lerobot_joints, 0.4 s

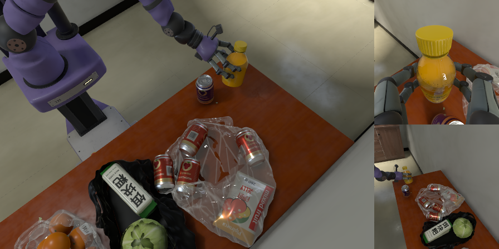R joints -72 50 -19 106 32 -28 72, 500 510 887, 73 43 -54, 62 -74 25, 62, tips 19 -40 146, 18 38 146, -18 39 146, -18 -41 146. Torso joints 532. Camera 922 28 1629, -42 25 -87, 64 76 -9
{"j1.pos": -72.0, "j2.pos": 49.7, "j3.pos": -19.3, "j4.pos": 106.3, "j5.pos": 32.3, "j6.pos": -28.4, "j7.pos": 72.2, "grip.pos": 49, "thumb_x.pos": 18.6, "thumb_y.pos": -40.1, "thumb_z.pos": 145.9, "index_x.pos": 18.4, "index_y.pos": 38.0, "index_z.pos": 146.2, "middle_x.pos": -18.4, "middle_y.pos": 38.6, "middle_z.pos": 146.3, "ring_x.pos": -18.4, "ring_y.pos": -40.9, "ring_z.pos": 146.3, "t1.pos": 532.0}

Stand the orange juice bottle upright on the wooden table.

{"j1.pos": -83.2, "j2.pos": 57.0, "j3.pos": -23.1, "j4.pos": 100.4, "j5.pos": 59.7, "j6.pos": -31.2, "j7.pos": 72.8, "grip.pos": 38, "thumb_x.pos": 18.6, "thumb_y.pos": -15.1, "thumb_z.pos": 140.8, "index_x.pos": 18.4, "index_y.pos": -1.0, "index_z.pos": 134.1, "middle_x.pos": -18.4, "middle_y.pos": -1.5, "middle_z.pos": 133.3, "ring_x.pos": -18.4, "ring_y.pos": 2.2, "ring_z.pos": 133.3, "t1.pos": 532.2}
